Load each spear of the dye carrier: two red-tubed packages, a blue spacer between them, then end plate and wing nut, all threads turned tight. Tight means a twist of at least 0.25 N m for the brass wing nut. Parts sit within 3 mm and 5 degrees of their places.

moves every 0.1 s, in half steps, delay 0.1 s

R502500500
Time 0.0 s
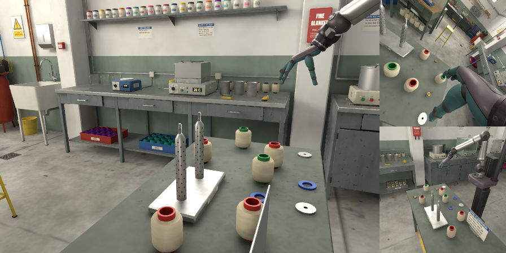C516 R603529505500600500409500542096t515488623i521606624m504606625r487607622l472604602e666435429

hold
Ri501500500r500489501l500498501
R502498500i502500500m501500500r500458494l502476507
Ri502500500m502500500r502437467l506446496
Rm502500500r503450448l507440468
Rl505463455
Rl501489465
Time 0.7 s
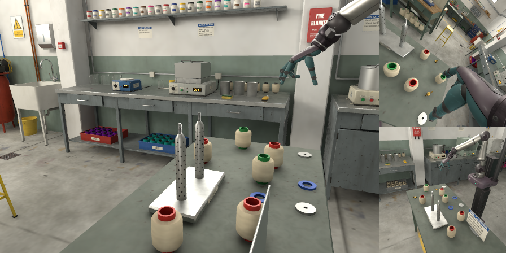C516 R603529505500600500409500542096t515488623i523605624m505606625r489549602l476561605e666435429

Rl500500486
Rt500501500i500499500m500499500r500501495l500501494
R492504500t500505501i500492501m500495500
R476510500498498502500
R458524505490494504500t500507501m500495500
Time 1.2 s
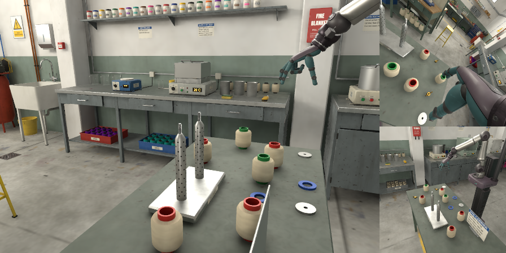C516 R603529505500600500409500542096t515489623i523604625m506606625r490540568l478539561e666435429

R446540509480488508500m500495500
R444560513472484511500t500506501i500497500m500498500r500500499l500500499
R450574517468482513500t500501500i501500500l501500500
R460582519466480515500m500499500
R468586517464480513500
